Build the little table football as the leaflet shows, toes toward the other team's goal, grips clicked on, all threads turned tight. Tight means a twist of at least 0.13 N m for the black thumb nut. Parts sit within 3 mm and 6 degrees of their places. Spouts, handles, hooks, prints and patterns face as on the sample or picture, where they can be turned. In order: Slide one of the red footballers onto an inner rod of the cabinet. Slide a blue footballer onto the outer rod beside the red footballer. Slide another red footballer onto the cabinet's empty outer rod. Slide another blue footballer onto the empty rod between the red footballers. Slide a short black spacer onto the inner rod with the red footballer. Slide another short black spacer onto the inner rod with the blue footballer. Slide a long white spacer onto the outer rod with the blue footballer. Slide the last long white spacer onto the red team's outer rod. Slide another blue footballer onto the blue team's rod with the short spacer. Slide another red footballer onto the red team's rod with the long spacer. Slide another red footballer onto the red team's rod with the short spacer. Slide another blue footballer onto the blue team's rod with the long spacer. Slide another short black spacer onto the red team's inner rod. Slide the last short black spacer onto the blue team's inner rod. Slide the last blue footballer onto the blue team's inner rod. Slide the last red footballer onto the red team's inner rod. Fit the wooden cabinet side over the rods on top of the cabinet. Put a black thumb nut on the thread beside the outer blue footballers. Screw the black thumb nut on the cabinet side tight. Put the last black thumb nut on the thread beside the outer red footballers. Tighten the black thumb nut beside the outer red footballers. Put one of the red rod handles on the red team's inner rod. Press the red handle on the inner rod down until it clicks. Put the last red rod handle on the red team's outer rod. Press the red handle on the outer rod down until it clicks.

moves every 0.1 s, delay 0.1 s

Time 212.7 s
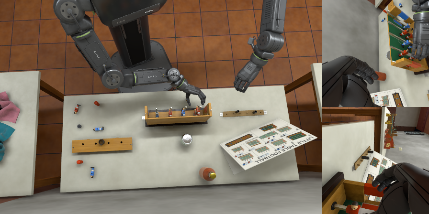C577 R542798322520563425598487516050t512508604i518571606m503571605r490571603l476573592e443740338 L583739330521594474579500562050t512492604i517429605m504429605r490429602l477427592e592676425

hold
R499491505t500505500i500496500m500495500r500495500l501495500
R499481509499501500500
R499464509i500496500l500496500e496494488
R499453505498502500500t500504500m500499500e496490483
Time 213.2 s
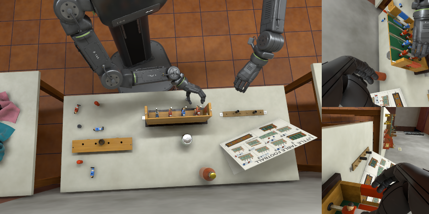C577 R542795324520563425598487515043t512512604i518568606m503567605r490567603l477568592e442740338 L583739330521594474579500562050t512492604i517429605m504429605r490429602l477427592e592676425

R500455498499502499500t501508499i499496499m500498499
R501466493500502499500t500501500i500499500m500499500
R500481492501502499500t500498500
R500490495i500501500m500501500
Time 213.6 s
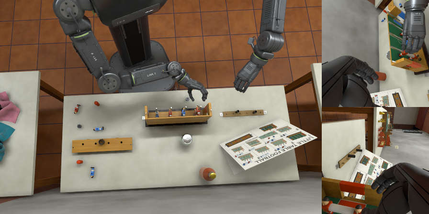C577 R542781323519562424598486513036t513516604i518565605m503565605r490566603l477567592e441737333 L583739330521594473579500562050t512492604i517429605m504429605r490429602l477427592e592676425

hold
R499498500500500500500
R499499501
hold
R499501500t500501500i500499500r500497500l500497500
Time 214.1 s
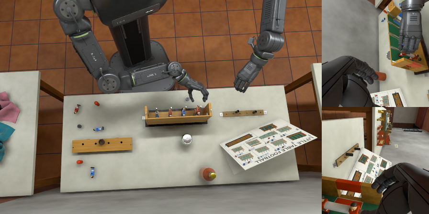C577 R542780322518563424598486512040t513513604i518566605m503566605r490566603l477567592e441736331 L583739330521594473579500562050t512492604i517429605m504429605r490429602l477427592e592676425

R499502497t500506500i500497500m500499500
R499504494t500502500i500498500m500498500l500499500
R499506491t500502500m500499500l500499500
R499508489t500507499i500496500m500497500
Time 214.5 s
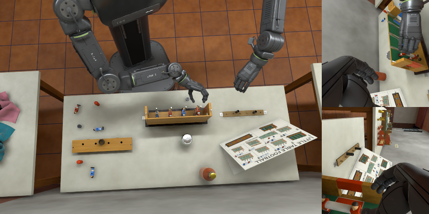C577 R542781320518563424598486513035t513516604i517563605m503564605r490563603l477565592e441736331 L583739330521594473579500562050t512492604i517429605m504429605r490429602l477427592e592676425

R499509488t500501500i500499500m500500501
R499509488t500505500i500497500m500498500
R499508488t500496501i500501500m500499500
R499508488
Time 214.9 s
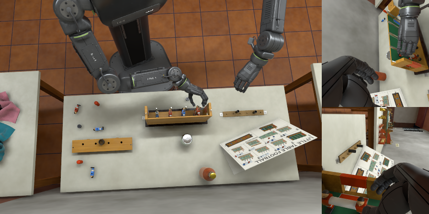C577 R542784317518563424598486513029t513520604i517561605m503563605r490563603l477564592e441736331 L583739330521594474579500562050t512492604i517429605m504429605r490429602l477427592e592676425

R500508488t500496500
R500508489i500501500
R500506491
R499504494
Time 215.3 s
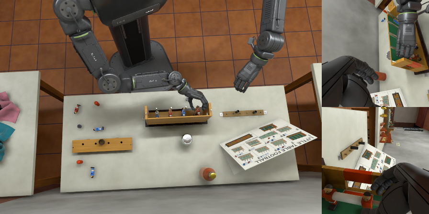C577 R543787312518563424598486513034t513516604i518562605m503562605r490563603l477564592e442736332 L583739330521594473579500562050t512492604i517429605m504429605r490429602l477427592e592676425

hold
Rm500501500
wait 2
Rt500505500i500495500m500495500r500494499l500496500
hold
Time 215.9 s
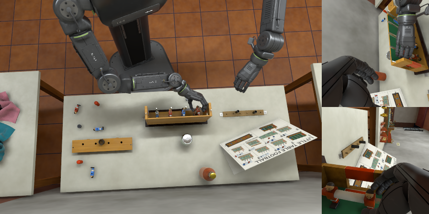C577 R543788311519563424598486513034t513516604i518562605m503562605r490563603l477564592e442736332 L583739330521594474579500562050t512492604i517429605m504429605r490429602l477427592e592676425

Ri500495500m500495500r500494500l500496500
Rt500504500i500495500m500495500r500495500l500495500
Rt500504500i500495500m500495500r500495500l500495500
Rt500504500i500495500m500495500r500495500l501494500
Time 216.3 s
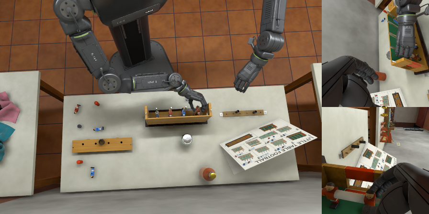C577 R543788311518563424598486513023t513521604i517557605m503556605r490556602l476559592e442736332 L583739330521594474579500562050t512492604i517429605m504429605r490429602l477427592e592676425

Rt500504500i500495500m500495500r500495500l501494500
Rt500504500i500495500m500495500r500495500l500494500
Rt500504500i500495500m500497500r500495500l500494500
Rt500501500i500499500m500499500r500495500l500494500
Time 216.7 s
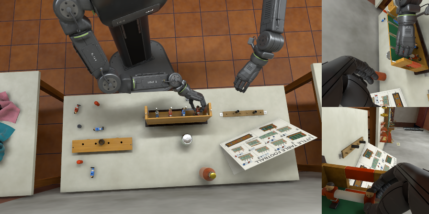C577 R543788311518563424598486513012t513526605i518551606m503551606r490549602l477551592e442736332 L583739330521594473579500562050t512492604i517429605m504429605r490429602l477427592e592676425

Rt500505499i500497499m500498499
Rt501510497i500495498m500496498
Rt501514495i500492497
Rt501513496m500495498
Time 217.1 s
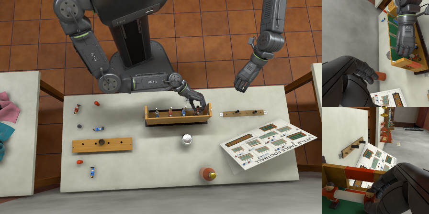C577 R543788311518563424598486513010t513527604i518550606m503550606r490545602l477547592e442736332 L583739330521594474579500562050t512492604i517429605m504429605r490429602l477427592e592676425

Rt501513496i499492497m501494498r500498500l501498499
hold
hold
R499499500502500500500t501507498i500496499m500497499r500501500l500499500
Rt500501500i501500500m499500500l500501500
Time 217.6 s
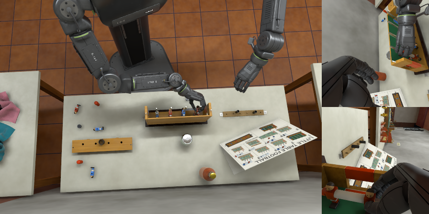C577 R543788311518563424598487513010t513527604i517550605m504550606r490543602l477546592e442736332 L583739330521594473579500562050t512492604i517429605m504429605r490429602l477427592e592676425

R498499500502500500500t500499500i501501500m499501500r500502500l500502500
Rt500499500i500502500m500502500r500503500l500502500
Rt500498500i500502500m500502500r500503500l500503500
R499498502t500497500i500503500m500503500r500504500l500503500
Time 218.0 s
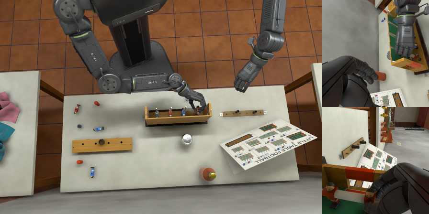C577 R543788311518564426598487512014t513526604i518552606m503552606r490546602l477548592e442736331 L583739330521594473579500562050t512492604i517429605m504429605r490429602l477427592e592676425

R499495506t500492500i500508500m500509499r500508500l500509500
R499491513499501501500t500487500i500513500m500513499r500519500l499515501
R498485520t500485500i499516500m500515500l500518501e502499499
R498481526m500510500l499515500e501499499
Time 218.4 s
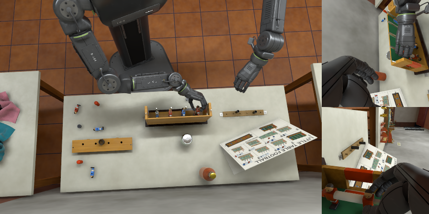C577 R542786314517564425598487512034t512516605i518562606m503563605r489559602l476560593e442736331 L583739330521594474579500562050t512492604i517429605m504429605r490429602l477427592e592676425

R498481525r500509500l501510499
R498485520r500506500
R498491512
hold
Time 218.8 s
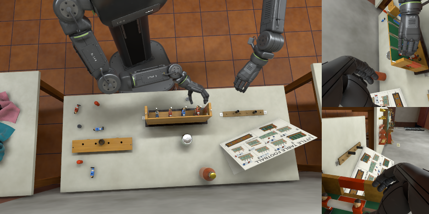C577 R542781321517564425599488511050t512508605i517571606m503570605r489571602l477573592e441736331 L583739330521594473579500562050t512492604i517429605m504429605r490429602l477427592e592676425

hold
hold
R494493507501500502500t500503500i500499500m500497500r500497500l499498500
R487487514502499505500t500504500i500496500m500496500r500496500l499496500
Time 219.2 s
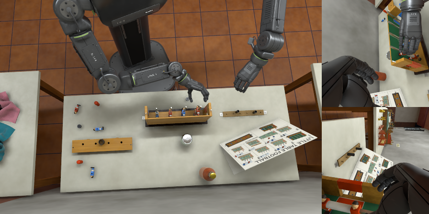C577 R542780322517564425599488511050t512508605i517571606m503570605r489571602l477573592e441736331 L583739330521594474579500562050t512492604i517429605m504429605r490429602l477427592e592676425

R469484518505496509500
R452485518509492512500i500500499m500499500e466488475
R437488513512489515500t500507499i500498499m500498499e453481468
R430492509513487516500t500501500i500499500m501500500e446475466
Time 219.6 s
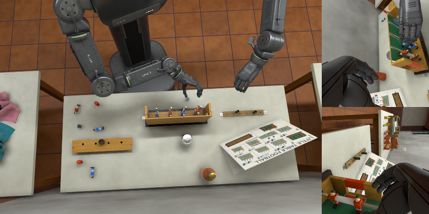C577 R532776327514570430599496516043t512511605i517568605m503567605r489567602l477569592e436735327 L583739330521594473579500562050t512492604i517429605m504429605r490429602l477427592e592676425

R427496504512486516500e443471468
R427499500511485516500m500501500
R427502496511484516500
R428504494510483516500
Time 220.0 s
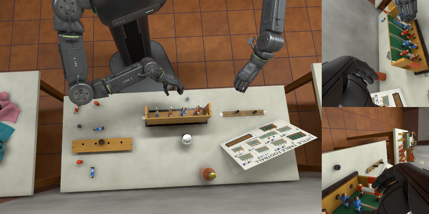C577 R509775329511581442594511533042t512513605i517567605m504567605r489567602l477569592e417726317 L583739330521594473579500562050t512492604i517429605m504429605r490429602l477427592e592676425

R428506491509482516500
R429507489508482515500
R430508486508482515500e456451490
R431509484507482515500e462451493
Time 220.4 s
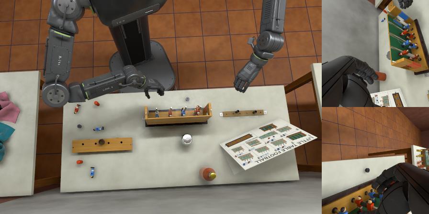C577 R485777326507587452582522553042t512512605i517567605m503567605r489567602l476569592e399713311 L583739330521594473579500562050t512492604i517429605m504429605r490429602l477427592e592676425

R431511482506481515500
R432513480506481515500
R432514478505481514500
R433515476505480514500e475476507
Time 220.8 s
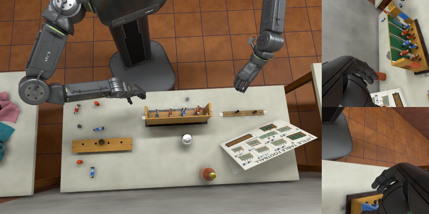C577 R460782320502591459561531573042t512512605i517567605m503567605r489567602l476569592e385695310 L583739330521594473579500562050t512492604i517429605m504429605r490429602l477427592e592676425

R434517474504480513500e476488511
R435519473504479512500e479493511
R436522472504479511500e483500511
R437523470504479510500e487505510
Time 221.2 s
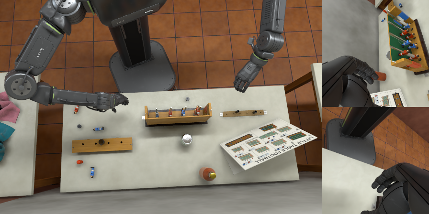C577 R439788311498593463538534586042t512512605i517567605m503567605r489567602l476569592e377692314 L583739330521594473579500562050t512492604i517429605m504429605r490429602l477427592e592676425

R439526469505479508500
R441528467506478506500
R445533466508478504500
R451536466509479503500
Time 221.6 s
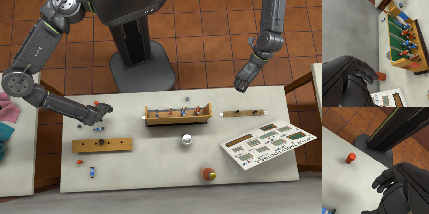C577 R420797301500595470513530594042t512512605i517567605m503567605r489567602l476569592e375695316 L583739330521594473579500562050t512492604i517429605m504429605r490429602l477427592e592676425

R464534473509483503500
R478529480507488502500
R489518489504493502500
hold
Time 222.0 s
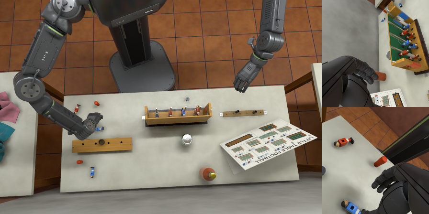C577 R411808294502598479497521598042t512512605i517567605m503567605r489567602l476569592e382703314 L583739329521594474579499562050t512492604i517429605m504429605r490429602l477427592e592676425

R498503499
hold
hold
hold
hold
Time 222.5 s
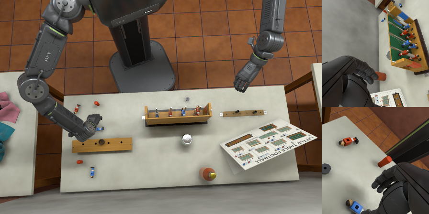C577 R410808293501598479496521598042t512512605i517567605m503567605r489567602l476569592e383703314 L583739330521594474579500562050t512492604i517429605m504429605r490429602l477427592e592676425

hold
R500499501
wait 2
R500509498t500503500i500497500m500498500r500497500l500498500
R500519496t500505500i500495500m500495500r500495500l500496500
R500527494i500495500r500495500l500496500e523522497
R500530494t500505500i500495500m500496500r500495500l500496500
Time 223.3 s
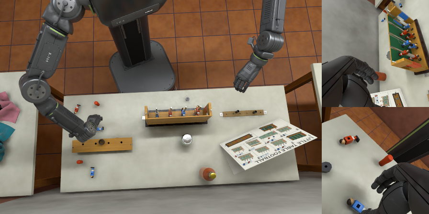C577 R411812292501598479496521598035t512515605i517563605m503564605r489564602l477566592e386707314 L583739330521594474579500562050t512492604i517429605m504429605r490429602l477427592e592676425

R500526494500500500500t500504500i500494500m500496500r500495500l500496500
R500521496t500504500i500494500m500496500r500495500l500496500
R500512498t500504500i500494500m500496500r500495500l500496500
Rt500505500i500494500m500496500r500495500l500495500
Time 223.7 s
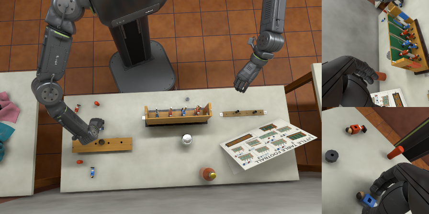C577 R411820290501598480496520598026t513520605i517557606m503560605r490559602l477562592e392713314 L583739329521594474579500562050t512492604i517429605m504429605r490429602l477427592e592676425

Rt500505500i500494500m500496500r500495500l500495500
Rt500505500i500494500m500496501r500495500l500495500
Rt500505500i500494500m500496501r500495500l500494500
Rt500500499i500499500m500495500r500494500l500494500
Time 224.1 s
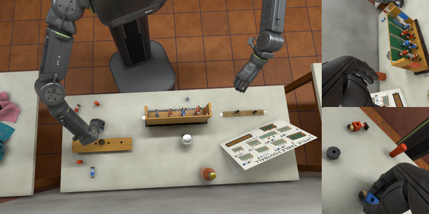C577 R411821290501598479496521598015t513525605i517550606m503554606r489552602l477556592e393714314 L583739330521594474579500562050t512492604i517429605m504429605r490429602l477427592e592676425

Rt500500499m500494499r500494500l500494500
Rm500494499r500494500l500494500
Rm500495500r500495500l500494500
Ri500497499m500501500
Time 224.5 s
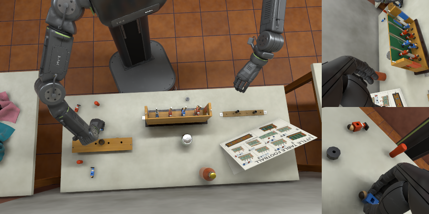C577 R411821290501598479496521598013t513524604i517550606m503549605r489546603l476549592e393714314 L583739330521594474579500562050t512492604i517429605m504429605r490429602l477427592e592676425

Rt501509498i500493498m500499499
Rt501517495i500490497m500498498
Rt502520493i500489496m500495498
Rr500498498
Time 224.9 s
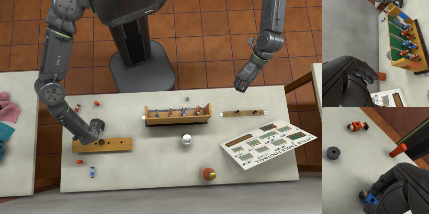C577 R411821290501598479496521598010t513526604i518549606m503548605r489544603l477545592e393714314 L583739330521594474579500562050t512492604i517429605m504429605r490429602l477427592e592676425

Rt501518494i499488495m501495498r501495498l500499500
Rr501495498 L499499501
Rr501497498
Rr501497498
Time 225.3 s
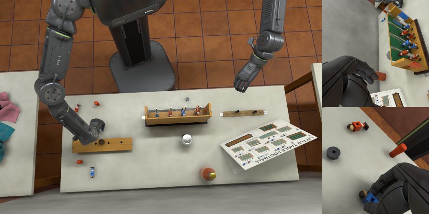C577 R411821290501598479496521598009t513526604i518548606m504548605r490542602l477544592e393714314 L583739330521594474579500562050t512492604i517429605m504429605r490429602l477427592e592676425

hold
Rr500498499
R499499501
R499494501
R500487502500501500500
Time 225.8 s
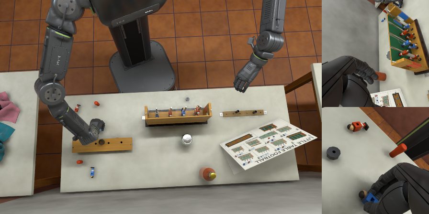C577 R411821290501598479496521598009t513526604i518548606m504547605r489543602l477544592e393714314 L583739330521594474579500562050t512492604i517429605m504429605r490429602l477427592e592676425

R505475509498507498500
R512466519496515496500
R521460530495521495500e461463504
R529459536496524495500
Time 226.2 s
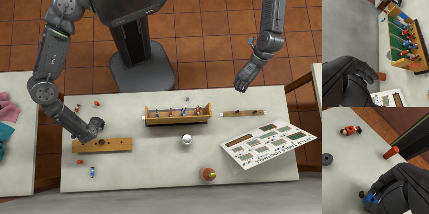C577 R412815292501597477502523597009t513526604i518548606m504547605r489543602l477544592e387708314 L583739329521594474579500562050t512492604i517429605m504429605r490429602l477427592e592676425

R536460539497524496500
R541460538497525497500
R546460535498525497500
R549460532498526498500e496483498
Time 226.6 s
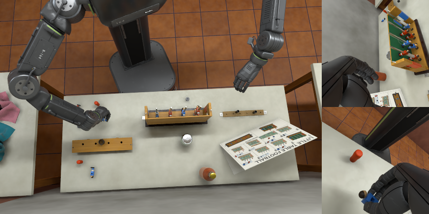C577 R422802304498596472529527592009t513526604i518548606m504547605r489543602l477544592e376698316 L583739330521594474579500562050t512492604i517429605m504429605r490429602l477427592e592676425

R552459528499525498500e504487494
R554458523500525498500e511488490
R556458518500525499500
R557458514501525499500
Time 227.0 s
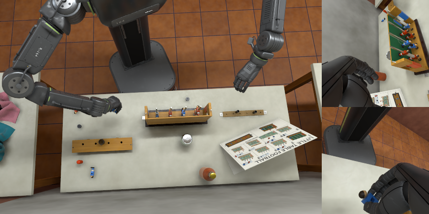C577 R439788313492595471554528579009t513526604i518548606m504547605r489543602l477544592e376693315 L583739330521594474579500562050t512492604i517429605m504429605r490429602l477427592e592676425

R558458509501525499500
R559458504502525499500
R559458499503525499500
R560459495503525499500t499518494m500495498
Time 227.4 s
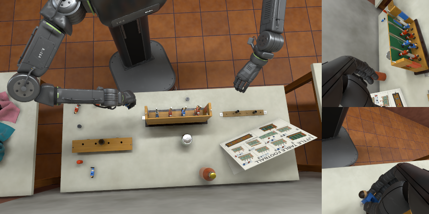C577 R458775316485596475574528561009t513526604i518548606m504547605r489543602l477544592e384690309 L583739330521594474579500562050t512492604i517429605m504429605r490429602l477427592e592676425

R560462490504525498500e541491483
R559465486504525497500e542490485
R555472482505525497500
R549480481506524496500
